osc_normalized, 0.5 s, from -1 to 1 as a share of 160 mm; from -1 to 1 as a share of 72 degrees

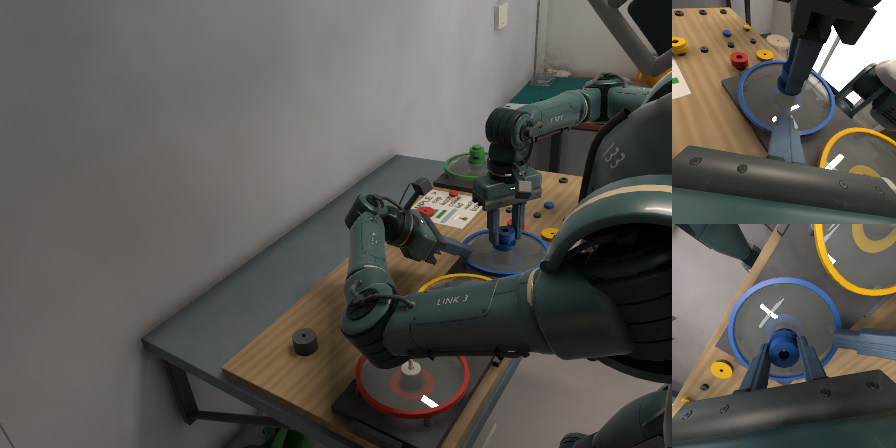R 326 -185 939, 0 0 -100, 63 78 0, 35. L 383 -131 920, -60 -61 -52, -71 71 -1, 0. Base. Camera 17 674 1478, 56 -68 -48, -81 -58 -12

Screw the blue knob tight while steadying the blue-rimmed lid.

[-0.002, -0.005, 0.000, 0.000, -0.001, -0.107, 0.97, 0.000, 0.000, 0.000, 0.000, 0.000, 0.000, 1.00, 0.000, 0.000, 0.000]
